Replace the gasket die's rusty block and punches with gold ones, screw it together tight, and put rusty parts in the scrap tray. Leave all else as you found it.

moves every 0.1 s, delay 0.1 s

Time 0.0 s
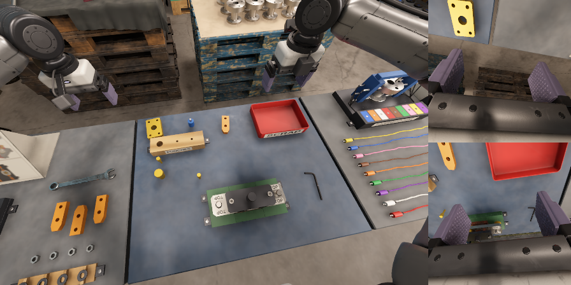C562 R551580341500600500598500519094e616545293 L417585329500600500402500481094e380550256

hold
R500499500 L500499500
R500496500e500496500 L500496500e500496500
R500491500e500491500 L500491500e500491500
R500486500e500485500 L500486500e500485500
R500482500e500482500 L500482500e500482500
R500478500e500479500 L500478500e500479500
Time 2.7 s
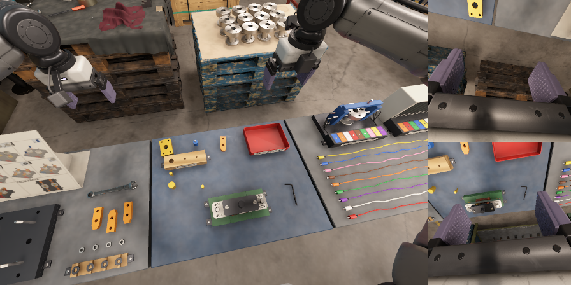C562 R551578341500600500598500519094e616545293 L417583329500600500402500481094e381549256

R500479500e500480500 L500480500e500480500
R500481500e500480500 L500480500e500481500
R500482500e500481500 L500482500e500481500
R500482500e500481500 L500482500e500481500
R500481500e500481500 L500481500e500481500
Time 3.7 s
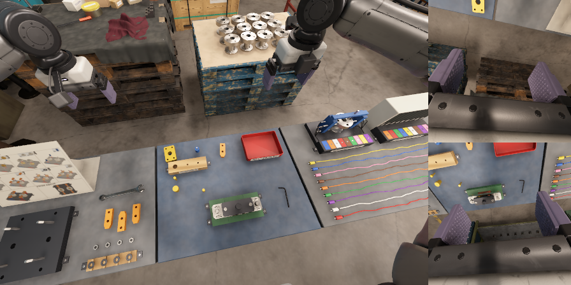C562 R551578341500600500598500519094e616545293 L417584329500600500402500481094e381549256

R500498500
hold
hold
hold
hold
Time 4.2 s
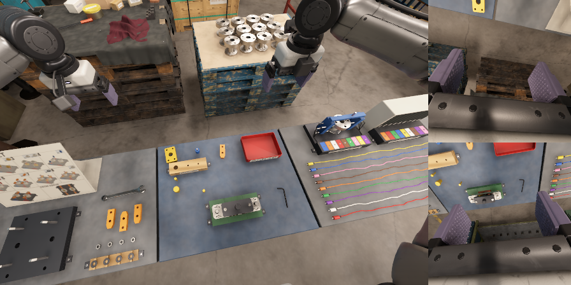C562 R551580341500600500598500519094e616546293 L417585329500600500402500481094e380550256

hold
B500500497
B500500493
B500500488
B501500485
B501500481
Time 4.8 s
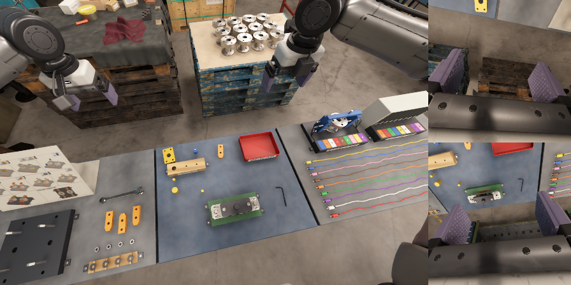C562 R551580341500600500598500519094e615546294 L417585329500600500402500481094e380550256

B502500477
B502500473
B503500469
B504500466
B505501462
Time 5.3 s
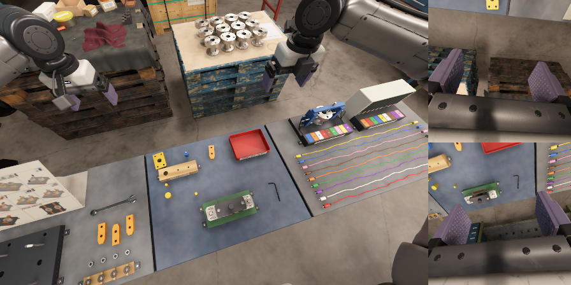C562 R551580341500600500598500519094e615546295 L417585329500600500402500481094e380550254

B505501458
B507501454
B509501451
B511502448
B512503445
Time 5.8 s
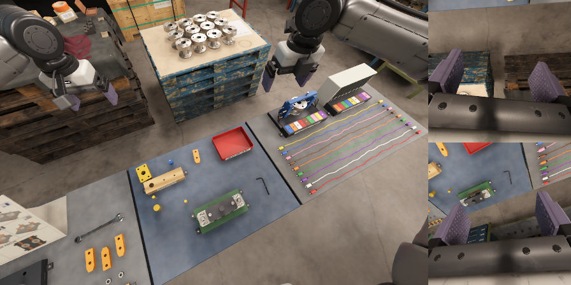C562 R551580341500600500598500519094e614546295 L417585329500600500402500481094e379550253

B514504441
B516506438
B519508435
B521509432
B523511430
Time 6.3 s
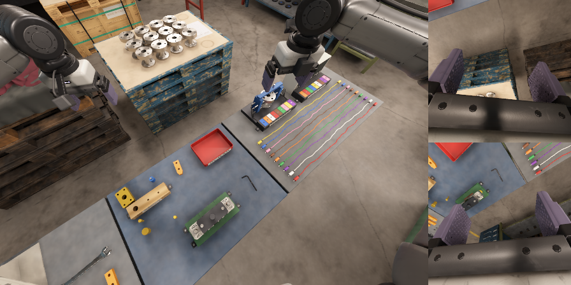C562 R551580341500600500598500519094e614546295 L417585329500600500402500481094e380550252

B524514427
B526517425
B528520423
B530523421
B530527418
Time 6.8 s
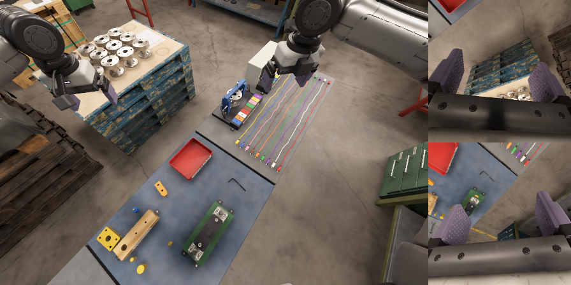C562 R551580341500600500598500519094e615546295 L417585329500600500402500481094e380550251

B530531416
B531534415
B530538414
B528542413
B527546411
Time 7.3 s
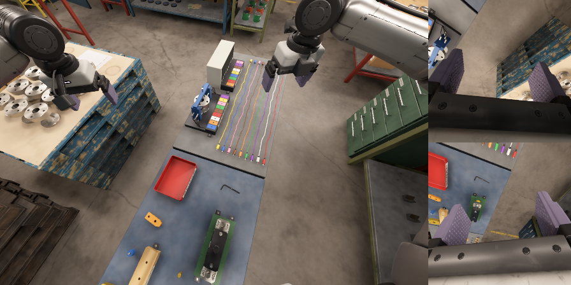C562 R551580341500600500598500519094e615546296 L417585329500600500402500481094e381550251

B525549411
B523552409
B520554409
B516557408
B512558409
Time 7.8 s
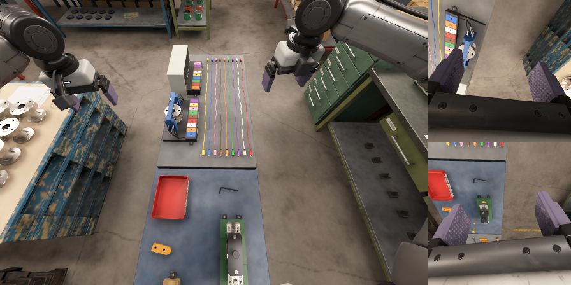C562 R551580341500600500598500519094e616546297 L417585329500600500402500481094e382550252

B508559409
B504559408
B501559408
B497557409
B493556410
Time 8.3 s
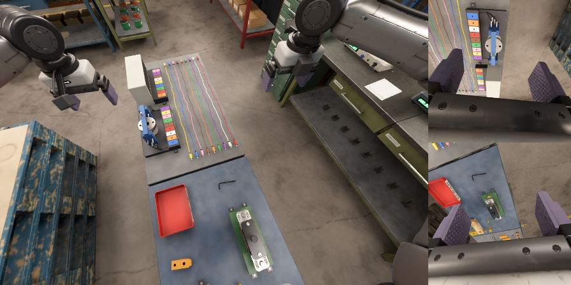C562 R551580341500600500598500519094e616546298 L417585329500600500402500481094e381550253

B489554411
B486551412
B484547413
B482544414
B480541415
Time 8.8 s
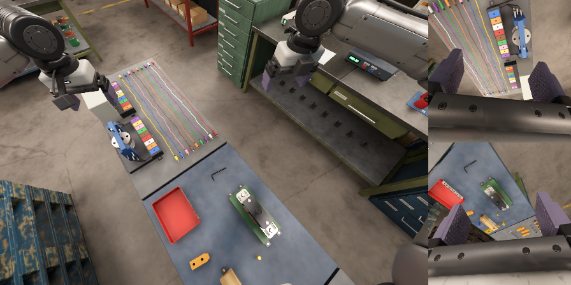C562 R551580341500600500598500519094e615546298 L417585329500600500402500481094e381550254

B479537417
B479533419
B478530421
B478526423
B479522425
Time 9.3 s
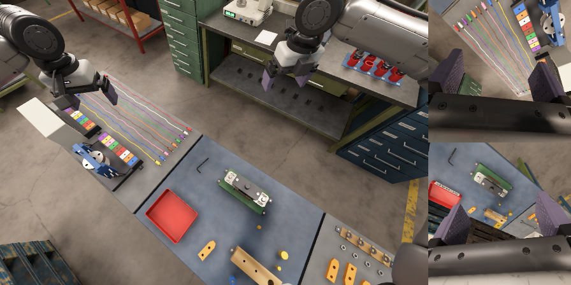C562 R551580341500600500598500519094e614546298 L417585329500600500402500481094e380550254

B481519428
B482516431
B482513433
B484511436
B486509439
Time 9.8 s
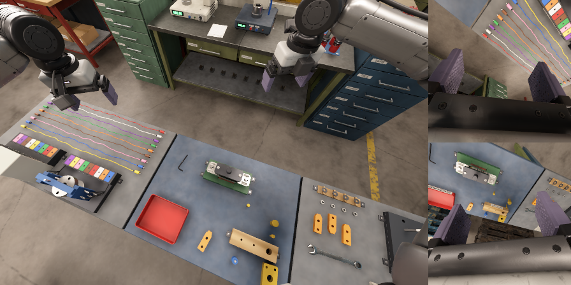C562 R551580341500600500598500519094e614546297 L417585329500600500402500481094e379550254

B487507442
B489505445
B491504449
B492503452
B493503455
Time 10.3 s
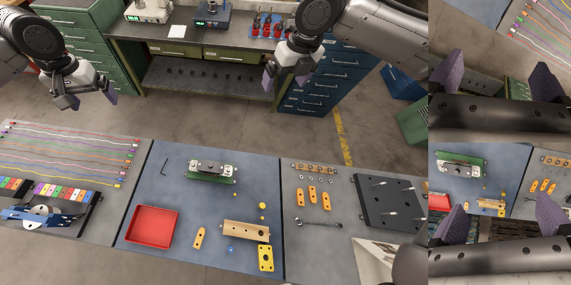C562 R551580341500600500598500519094e614546296 L417585329500600500402500481094e379550255

B495502459
B496501463
B497501466
B497501470
B498500474
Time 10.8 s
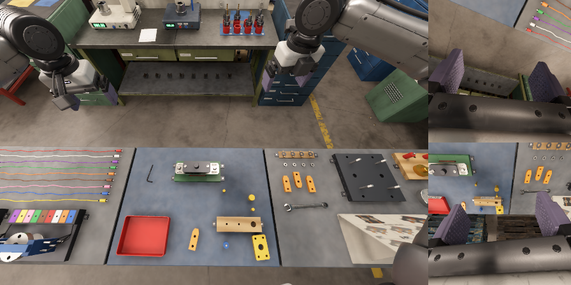C562 R551580341500600500598500519094e615546295 L417585329500600500402500481094e380550255

B499500478
B499500482
B499500486
B500500490
B500500494
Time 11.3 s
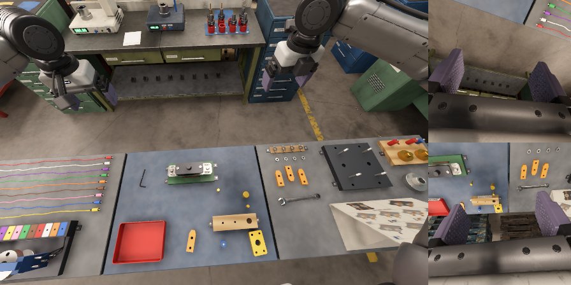C562 R551580341500600500598500519094e615546294 L417585329500600500402500481094e380550256

hold
hold
hold
hold
hold
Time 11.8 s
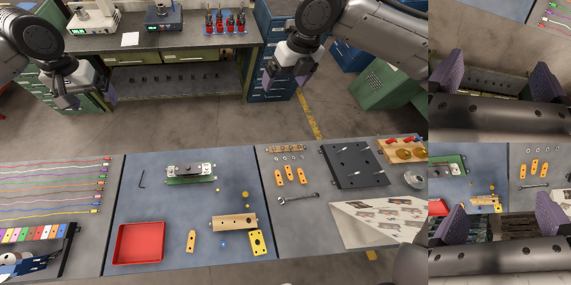C562 R551580341500600500598500519094e616546293 L417585329500600500402500481094e380550256

L504509498500509500460
L509519495500520500460
L515531492500531500460
L519538490500538500460
L521543489500543500460e499519502
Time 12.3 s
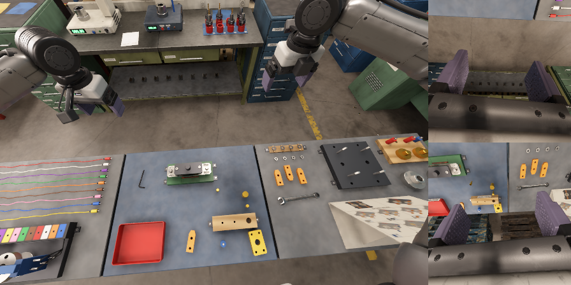C562 R551580341500600500598500519094e616546293 L421594326500600500401500513078e380554256

L522545488500545500460e499518501
L522546488500546500460e501521503
L522546488500547500464e503523505
L522545488500547500500e504520505
L522545489500546500500e506519506
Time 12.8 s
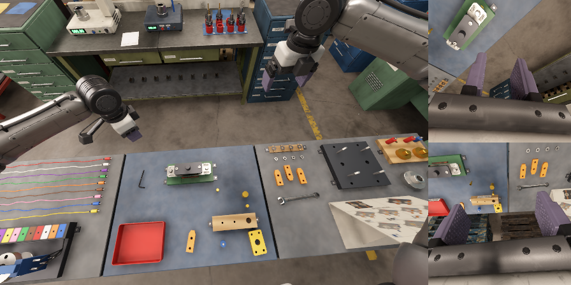C562 R551580341500600500598500519094e616546293 L432618320500600500442500582033e380565258

L522546489500546500500e507522506
L522545488500546500500e508520507
L522546488500546500500
L522545488500546500500
L522544489500546500500
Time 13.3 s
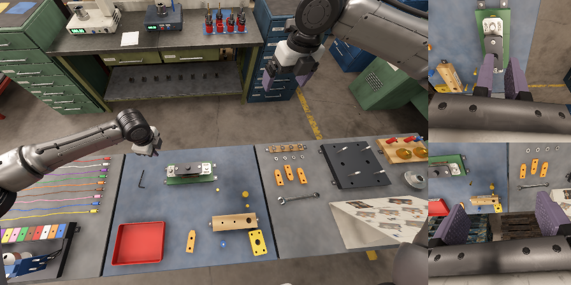C562 R551579341500600500598500519094e616546293 L444642314500600500522500598019e384575261

L522544489500546500500
L521543489500544500500e516519509
L519539489500540500500e516515509
L515530492500531500500
L510521495500522500500
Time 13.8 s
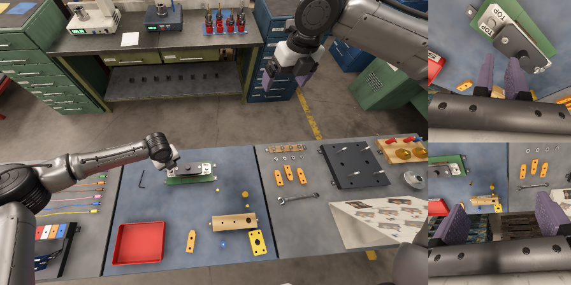C562 R551580341500600500598500519094e616546293 L455664309500600500584500554019e391586266

L505510498500511499500
L501503499500504499500
L499500500
hold
L500501501
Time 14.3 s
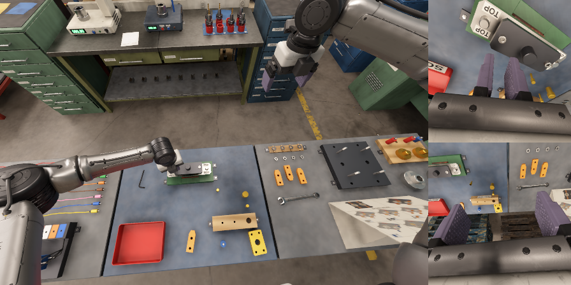C562 R551580341500600500598500519094e616546293 L457668308500600500591500541019e394589267

L499505503
L498511506
L498516507
L498518506
L499519504
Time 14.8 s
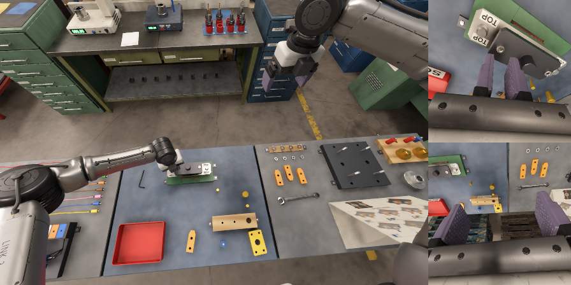C562 R551580341500600500598500519094e616546293 L456673310500600500591500541019e395591267

L499519501
L500517500
L500514500
L500508500
hold
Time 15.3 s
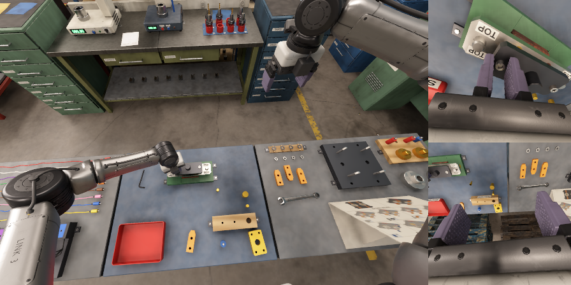C562 R551580341500600500598500519094e616546293 L456682311500600500591500541019e398597267

hold
L500500500500500500481
hold
hold
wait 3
L499500500500496501500
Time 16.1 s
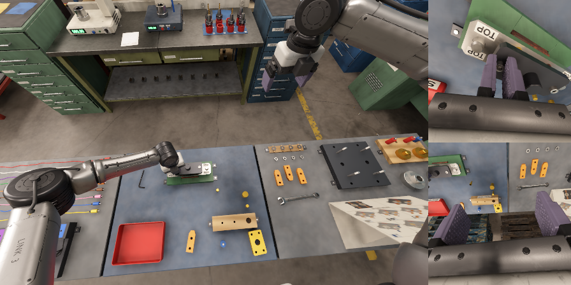C562 R551580341500600500598500519094e616546293 L456682311500600500591500541013e398597267

L499500500500477501500
L499500500500457500500e499505497
L500500500500445500500
L500500500500443500500
L500500500500443500500
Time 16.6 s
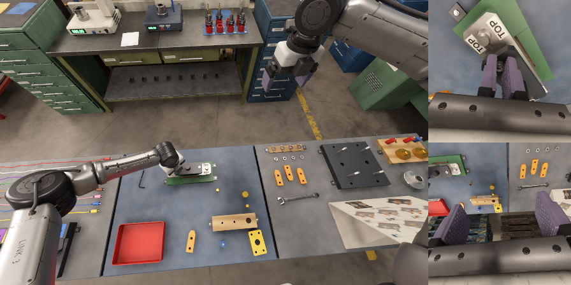C562 R551580341500600500598500519094e616546293 L456682311500600500559500581012e398599266

L499500500500447500500
L499500500500466500500e499505497
L499500500500486500500
hold
hold
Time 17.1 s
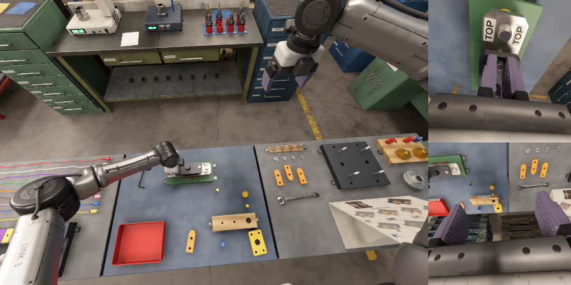C562 R551580341500600500598500519094e616546293 L456682311500600500491500600012e397603264

L499500500500501500510
L499500500500501500507
hold
hold
L501500499
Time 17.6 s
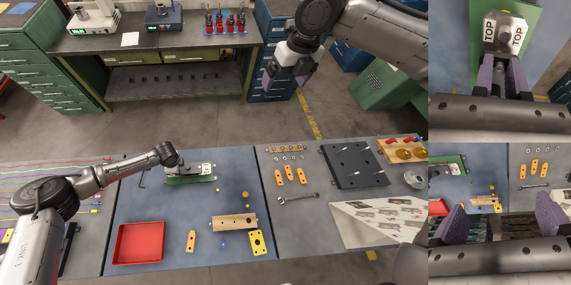C562 R551580341500600500598500519094e616546293 L456682311500600500491500600022e397603264

L501500496
L500500493
L492500493
L486501496
L487501503
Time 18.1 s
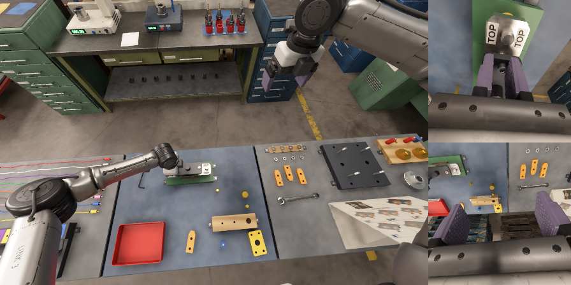C562 R551580341500600500598500519094e616546293 L454682309500600501492499600021e396603262

L493501510
L507500511
L517499507
L522499505
L521499504
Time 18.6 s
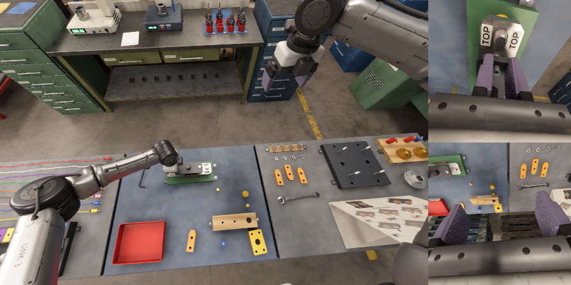C562 R551580341500600500598500519094e616546293 L455682312500600499492501600020e397603264

L514499497
L506499490
L494500489e491497495
L484501493e488495494
L479501495
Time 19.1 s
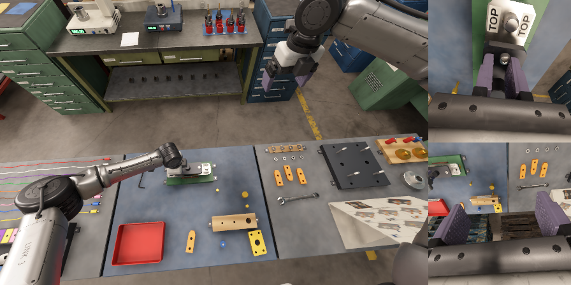C562 R551580341500600500598500519094e616546293 L459682310500600501492499600021e399604264

L478501496
L485501503
L493501510
L505501511
L516500507
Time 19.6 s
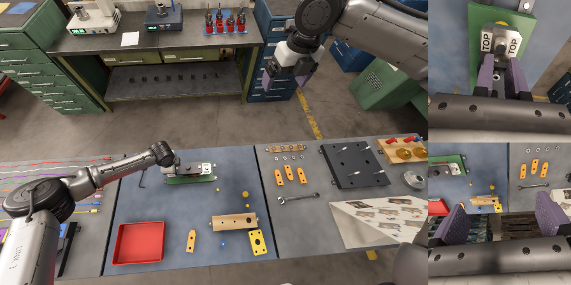C562 R551580341500600500598500519094e616546293 L452682312500600500492500600021e395602262

L522499505
L522499504
L515499497
L506499490
L493500489
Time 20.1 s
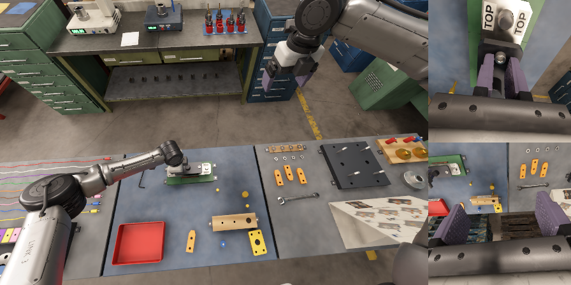C562 R551580341500600500598500519094e616546293 L460682311500600500492500600019e400604265

L484500493
L479501494
L479501496
L485502503e495495499
L494501510
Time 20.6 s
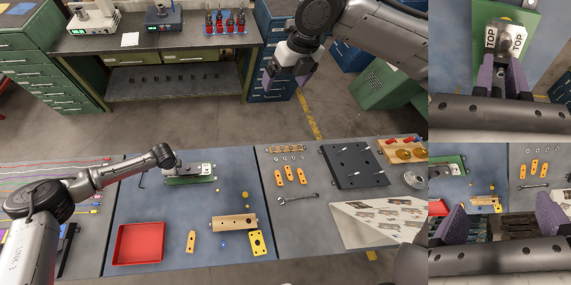C562 R551580341500600500598500519094e616546293 L452682310500600501492499600020e395603262

L507500511
L516499507
L521499505
L521499504
L515499497
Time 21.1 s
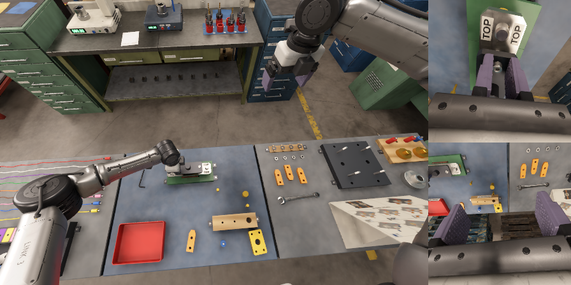C562 R551580341500600500598500519094e616546293 L457682312500600499492501600021e399603265

L507499490
L493500489
L483500493
L479501494
L479501496
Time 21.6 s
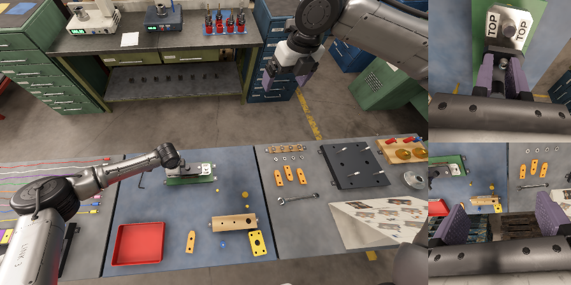C562 R551580341500600500598500519094e616546293 L456681310500600501492499600021e397603263

L485502503
L494502510
L507500511
L516499507e513499510
L521499505
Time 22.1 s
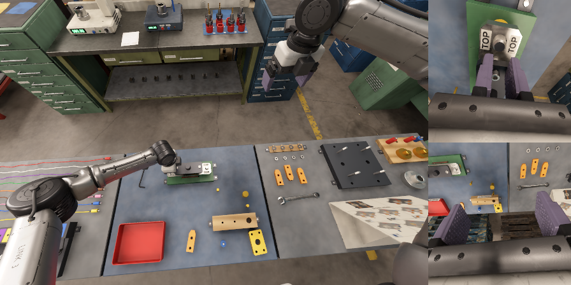C562 R551580341500600500598500519094e616546293 L453682312500600499492501600021e396603263

L522499505
L515499504
hold
hold
hold
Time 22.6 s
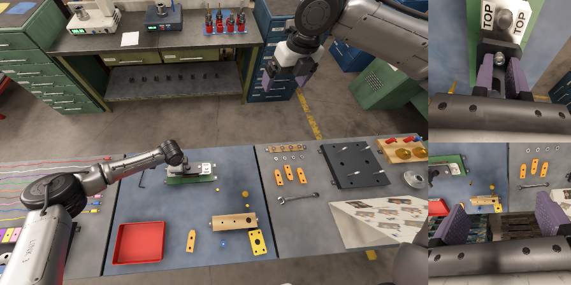C562 R551580341500600500598500519094e616546293 L460682312500600499492501600020e401604266

L500499496
L500499489
L492499489
L484500493
L479501494
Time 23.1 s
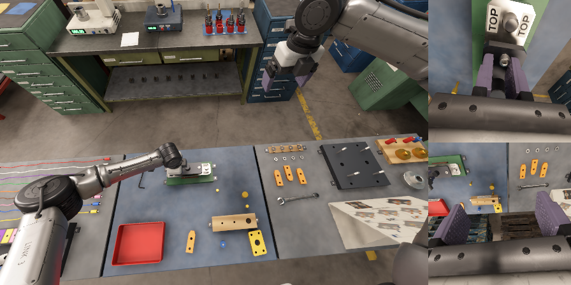C562 R551580341500600500598500519094e616546293 L458682310500600501492499600021e399604264

L478502496
L485502503
L494502510
L507500511
L516499507
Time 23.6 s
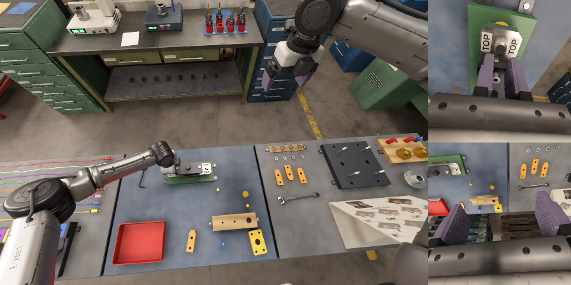C562 R551580341500600500598500519094e616546293 L452682312500600500492500600021e395603262

L521499505
L522499504
L515498497e506499505
L506498490
L493500489
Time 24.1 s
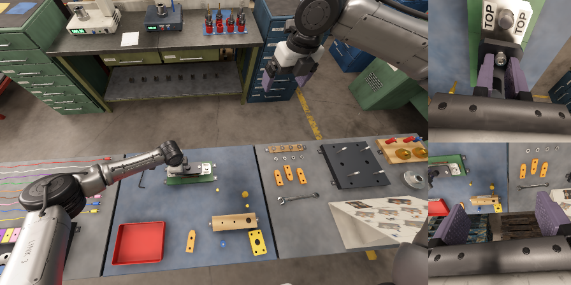C562 R551580341500600500598500519094e616546293 L460682311500600500492500600019e400604266

L484501493
L479501494
L478501496
L485502503
L495502510
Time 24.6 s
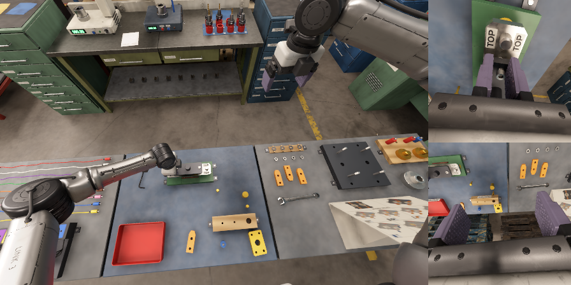C562 R551580341500600500598500519094e616546293 L452682309500600501492499600020e395602262

L508500511
L514499506
L512499500
L506499497
L501499496
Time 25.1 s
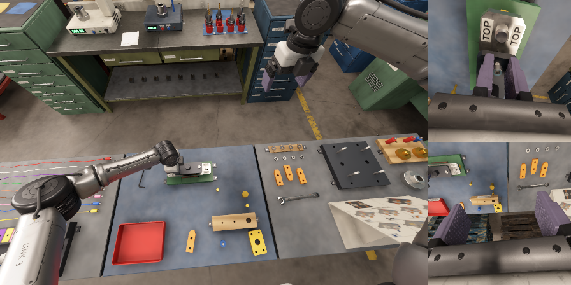C562 R551580341500600500598500519094e616546293 L456682312500600500492500600019e398603264

hold
hold
hold
L500491500
L501482500500502500500
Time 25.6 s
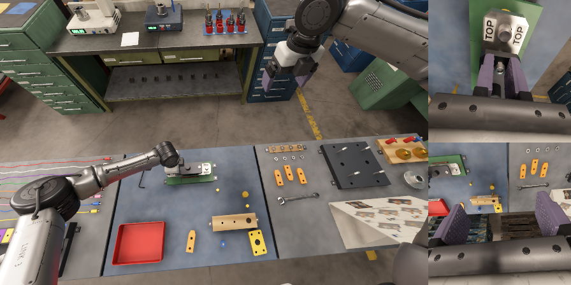C562 R551580341500600500598500519094e616546293 L456682311500600500492500600019e397603264

L508477501500511500500
L517479502500522500500e507485512
L527487502500533500500e516488517
L531495503500539500500e522493518
L533500502500541500500
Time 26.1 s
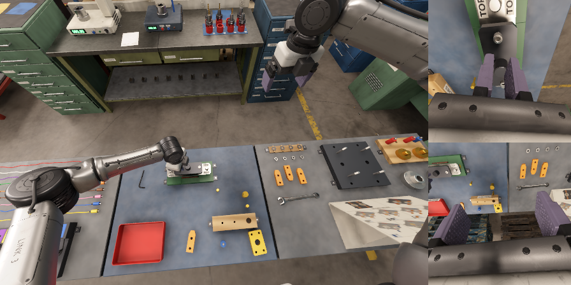C562 R551580341500600500598500519094e616546293 L464673312500600500528500596019e399597268

L533500502500541500500
L532501503500541500500
L531503503500540500500
L524512502500531500500
L516519501500521500500
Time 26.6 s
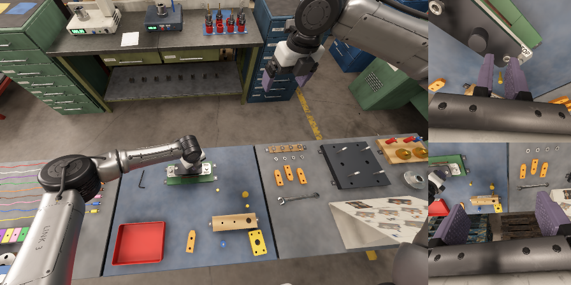C562 R551580341500600500598500519094e616546293 L480674313500600500584500554019e413597276

L507522500500510500500
L503518500
L500510500
L499503500500500500500
hold
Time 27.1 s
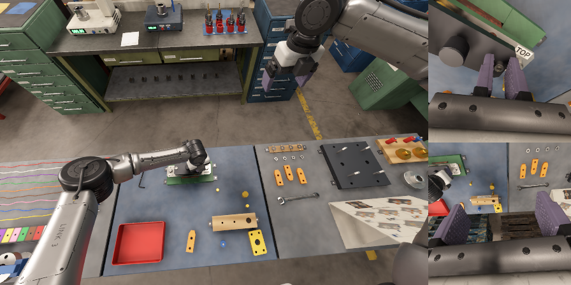C562 R551580341500600500598500519094e616546293 L483682313500600500591500542019e419601276

L500500500
L500500500500500500481
hold
hold
hold
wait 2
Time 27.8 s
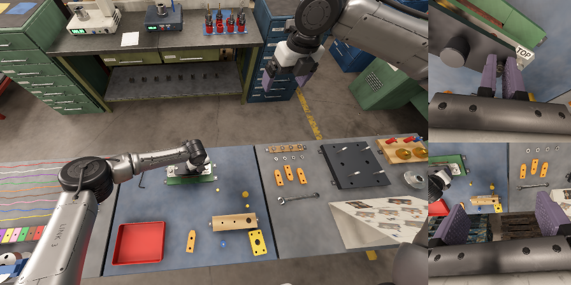C562 R551580341500600500598500519094e616546293 L483682313500600500591500542013e419601276

L501500500500496500500
L501500500500477500500e500501499
L500500500500457500500
L500500500500446500500
L500500500500444500500
